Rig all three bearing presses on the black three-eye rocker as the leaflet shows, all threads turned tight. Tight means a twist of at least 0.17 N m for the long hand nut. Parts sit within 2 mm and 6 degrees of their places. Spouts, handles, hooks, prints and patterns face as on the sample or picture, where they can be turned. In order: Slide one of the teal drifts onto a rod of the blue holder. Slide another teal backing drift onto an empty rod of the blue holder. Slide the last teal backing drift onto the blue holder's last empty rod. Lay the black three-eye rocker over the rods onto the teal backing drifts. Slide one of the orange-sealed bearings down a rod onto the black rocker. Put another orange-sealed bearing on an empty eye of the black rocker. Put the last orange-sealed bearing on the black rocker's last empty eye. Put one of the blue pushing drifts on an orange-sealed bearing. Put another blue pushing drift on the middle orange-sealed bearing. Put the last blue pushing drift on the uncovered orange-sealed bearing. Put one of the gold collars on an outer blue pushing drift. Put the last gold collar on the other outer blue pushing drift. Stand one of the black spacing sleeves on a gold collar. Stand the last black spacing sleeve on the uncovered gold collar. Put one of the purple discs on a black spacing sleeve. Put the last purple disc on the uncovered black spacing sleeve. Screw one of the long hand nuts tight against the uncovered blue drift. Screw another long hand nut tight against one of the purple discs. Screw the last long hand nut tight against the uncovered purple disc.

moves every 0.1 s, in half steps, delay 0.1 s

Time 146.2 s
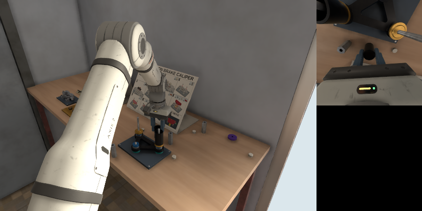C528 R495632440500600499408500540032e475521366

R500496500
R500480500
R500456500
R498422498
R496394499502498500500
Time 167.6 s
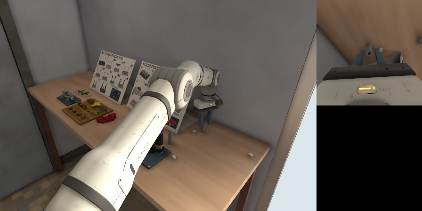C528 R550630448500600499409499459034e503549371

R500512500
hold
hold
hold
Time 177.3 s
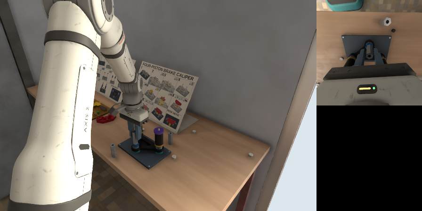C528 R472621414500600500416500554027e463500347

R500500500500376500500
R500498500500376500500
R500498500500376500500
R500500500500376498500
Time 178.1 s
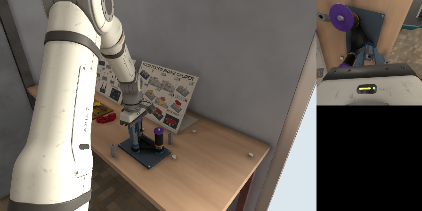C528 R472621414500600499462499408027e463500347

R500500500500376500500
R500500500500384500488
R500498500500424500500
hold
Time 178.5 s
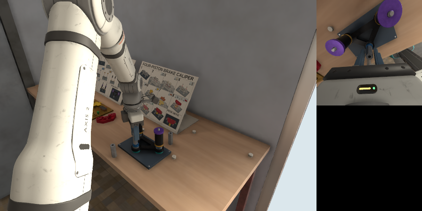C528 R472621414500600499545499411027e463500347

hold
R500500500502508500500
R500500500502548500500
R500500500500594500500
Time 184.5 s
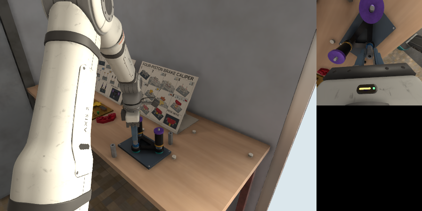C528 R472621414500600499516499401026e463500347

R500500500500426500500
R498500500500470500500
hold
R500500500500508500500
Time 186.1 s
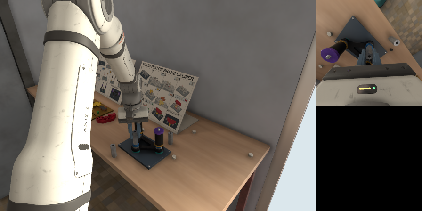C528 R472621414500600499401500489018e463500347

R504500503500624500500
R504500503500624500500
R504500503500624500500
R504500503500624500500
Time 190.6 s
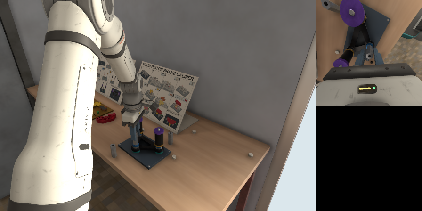C528 R472621414500600500472500404026e463500347

R498498500500384500488
R500500500500426500500
R500500500500470500500
hold
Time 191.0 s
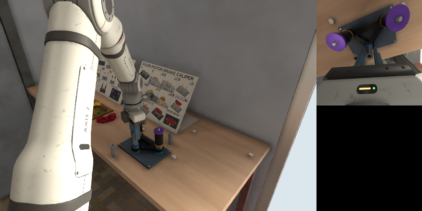C528 R472621414500600499555499416021e463500347

hold
hold
R500500500500508500500
R500500500500548500500
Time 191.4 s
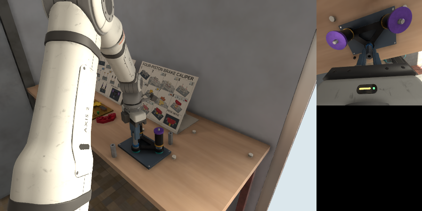C528 R472621414500600499556499417018e463500347

R500500500500594500500
R500500500500618500500
R500500500500622500500
R500500500500624500500
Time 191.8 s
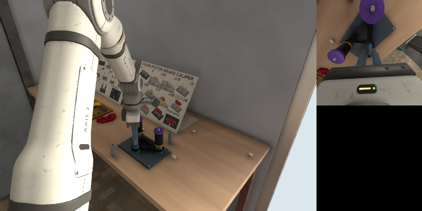C528 R472621414500600499496499400018e463500347

R500498500500624500500
R500498502500624500500
R500498502500624500500
R502498502500624500500
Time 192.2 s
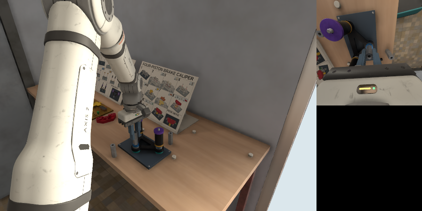C528 R472621414500600499421499439018e463500347

R502498502500624500500
R502498502500624500500
R502498502500624500500
R504498503500624500500
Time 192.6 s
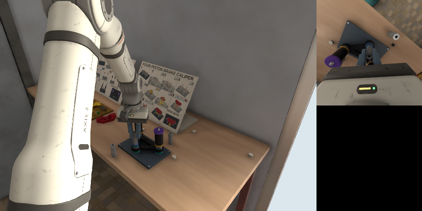C528 R472621414500600499402500522018e463500347

R504498503500624500500
R504498503500624500500
R504498501500624500500
R504498501500624500500
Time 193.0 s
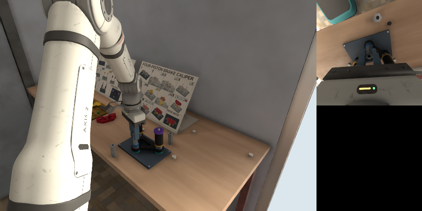C528 R472621414500600499454501589018e463500347

R504498501500622500500
R504498501500624500500
R504498501500624500500
R504498499500624500500
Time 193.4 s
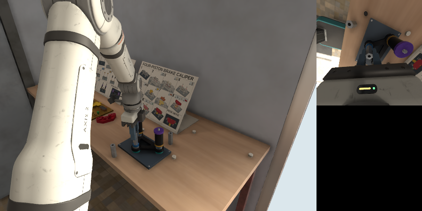C528 R472621414500600499538501592018e463500347

R504498499500624500500
R502498500500628500500
R502498500500620500500
R502498502500580500500
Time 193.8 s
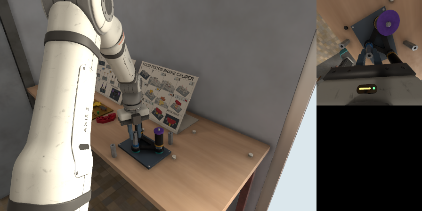C528 R472621414500600499595500532021e463500347

hold
hold
R502498502
R502498502502500500510
R502498502502500500508
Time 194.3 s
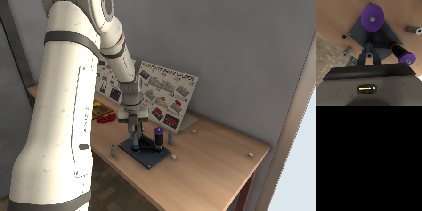C528 R472621414500600499600500508019e463500347

hold
R500500500500500500500
R500500500500492500500
R500500498500452500500
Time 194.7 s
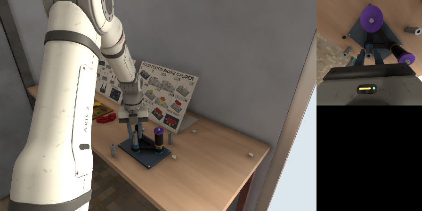C528 R472621414500600500600500507027e463500347

R500500498500406500500
R498500500500380500500
R500500500500384500487
R500500500500424500500
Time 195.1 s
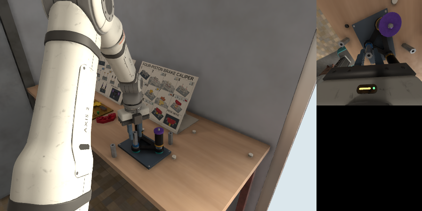C528 R472621414500600500582501558027e463500347

R500498500500468500500
hold
hold
hold
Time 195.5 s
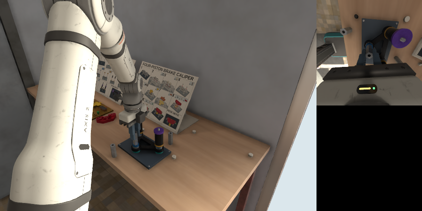C528 R472621414500600499557501582018e463500347

R500498500500508500500
R500498500500544500500
R500498500500578500500
R500498500500566500500
R500500502500532500500
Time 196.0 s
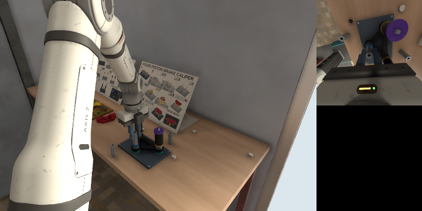C528 R472621414500600499576501566020e463500347

hold
hold
R502500500500504500513
hold
hold
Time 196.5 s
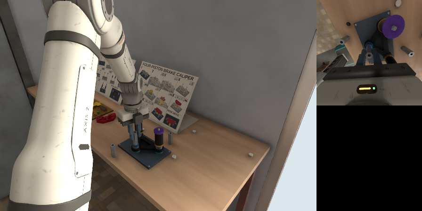C528 R472621414500600499583501556020e463500347

hold
R500500500
hold
R498496500
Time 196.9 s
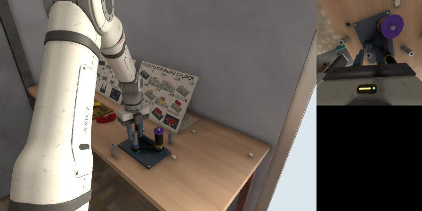C528 R472621414500600499584501554033e463500347

R498478500
R500454500
R508422501500492500500
R515402505500480500500
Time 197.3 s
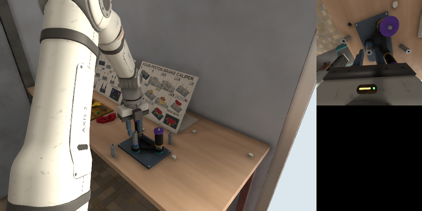C528 R472615414500600499584501555033e463498344

R533410512500458500500
R550436518500436500500
R563464523500420500500
R567484523500414500500
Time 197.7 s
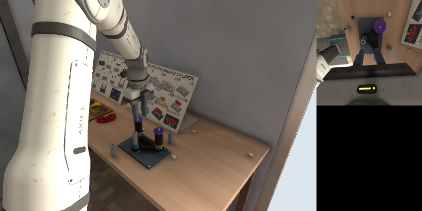C528 R480599417500600500561500580033e464494338

R569494524500412498500
R569500524500412498500
R567506525500412500500
R565514523500412500500
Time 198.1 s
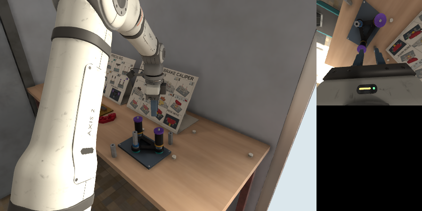C528 R494598422500600500503500600033e470497341

R565534523500414498500
R559558520500422498500
R544588515500442500500
R527602511500464500500
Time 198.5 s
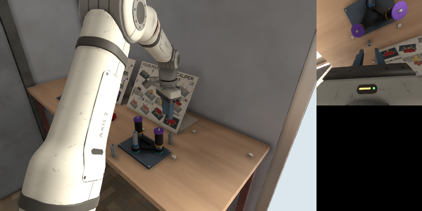C528 R506606426500600499449500586033e477504348

R512590504500482500500
R504562501
R500530500
hold
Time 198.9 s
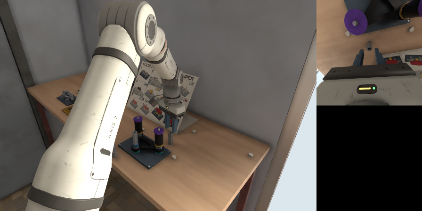C528 R509622427499600499439500579033e481511356

hold
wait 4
R498498498
hold
hold
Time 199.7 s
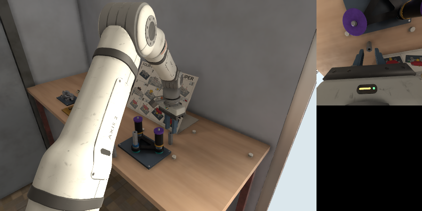C528 R509623427499600499439500579033e481512356

R500500500
hold
R500508500
R500520500
R500532500
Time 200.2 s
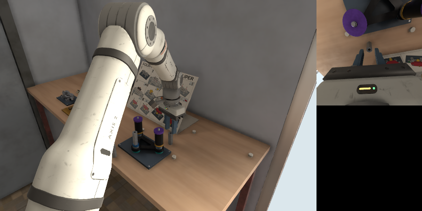C528 R508624427499600499439500579033e481512356

R500538500500502500500
R500538498
R500530498
R500518500500500500467
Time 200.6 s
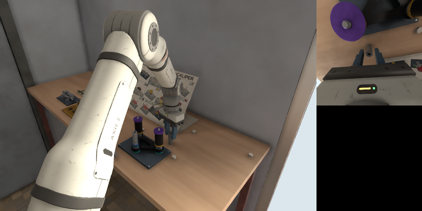C528 R509631427499600499440500580033e482515359

hold
hold
hold
hold
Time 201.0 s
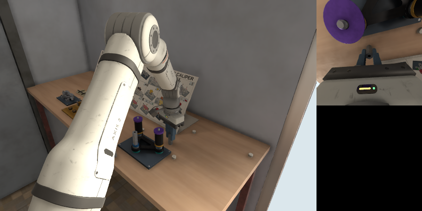C528 R508633427499600499440500580018e483516360

hold
R500490500
R500472500500498500500
R501452506500482498500
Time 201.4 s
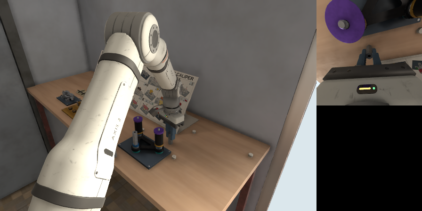C528 R508632427499600499440500580018e482516360

R502438514500460500500
R504440525500438500500
R504454527500426500500
R504468525500420500500
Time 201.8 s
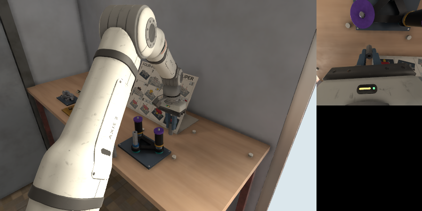C528 R509620431500600499418500557018e481513358

R502476523500418500500
R499480518500416500500
R498480514502416500500
R497478508502416500500
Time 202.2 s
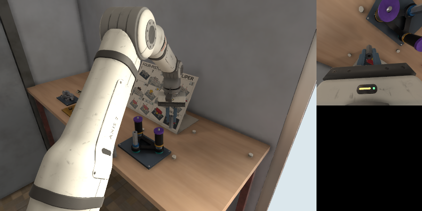C528 R509616435500600499400500502018e481514358

R495478503500418500500
R494478499500418500500
R492476497500416500500
R491474492500416500500
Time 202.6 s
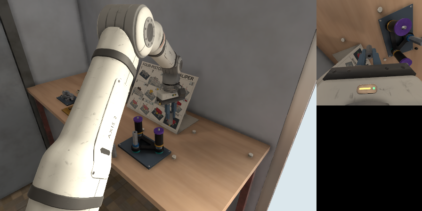C528 R508611436499600499416499446018e480513358

R490474488500416500500
R489476484500418500500
R487474480500418500500
R486474475500416500500
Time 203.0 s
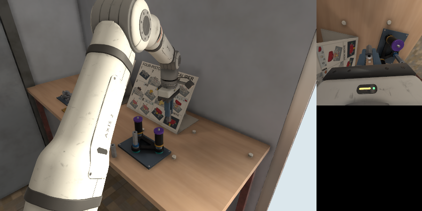C528 R506606433499600499460499408018e479509355

R484476473500416500500
R483478469500416500500
R482478462500418500500
R479478458500418500500
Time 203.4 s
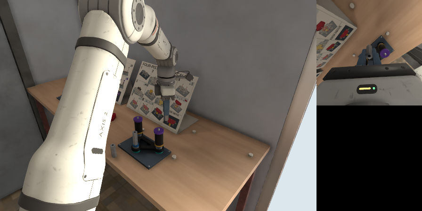C528 R503601427500600499518499402018e476504349

R477480454500416500500
R478484452500418500500
R478488450500422500500
R481496456500434500500
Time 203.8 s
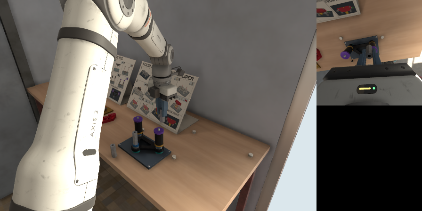C528 R499598418500600499569500428018e473497341

R485506469500452500500
R491512482500472500500
hold
hold
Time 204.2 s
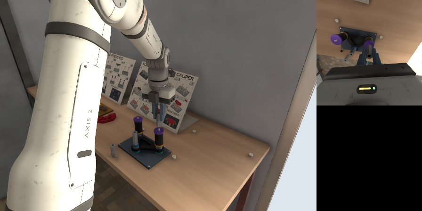C528 R496599412500600500588500452018e471494336

hold
R500500500
R500506500
R500514500
R500520500
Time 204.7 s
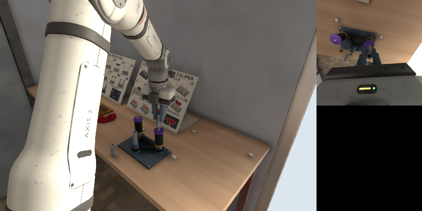C528 R496600412500600500588500452018e471494336

R500518500
R500512500
hold
hold
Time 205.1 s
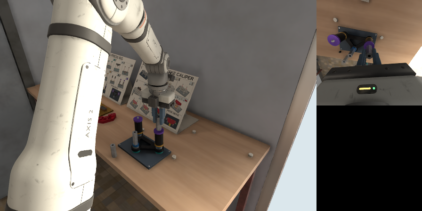C528 R496603412500600500588500452018e471495337

R500502500500546502500
R500502500500592502500
R500502500500618502500
R500502500500620502500
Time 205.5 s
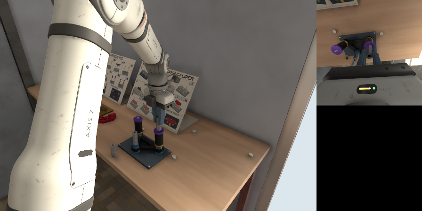C528 R496603412500600500569500428018e471495337

R500502500500620502500
R502502500500620502500
R502502500500622502500
R502502500500622502500
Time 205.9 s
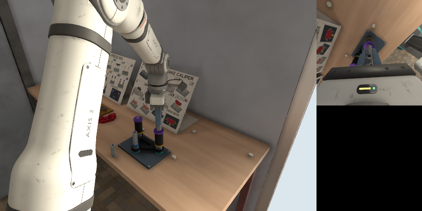C528 R496603412500600499482499402018e471495338

R502502500500620502500
R502502500502620500500
R502502500502620500500
R502502498502620500500
